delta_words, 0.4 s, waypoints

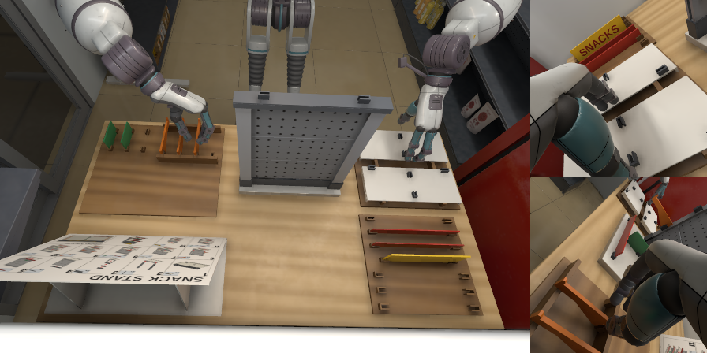R -175 687 488, 3 94 -34, 100 -4 -2, 17, tips 21 39 153, 30 77 155, 5 76 154. L 469 706 513, 0 100 -2, 2 2 100, 119, tips 21 12 152, 30 -128 154, 6 -128 154. Base. Camera 1639, 4 89 46, 100 -4 0

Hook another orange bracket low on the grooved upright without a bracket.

R left 1 down 23 tipaway 0t500499500i500500500m500500500 L right 0t500501500i500500500m500501500 B500500500
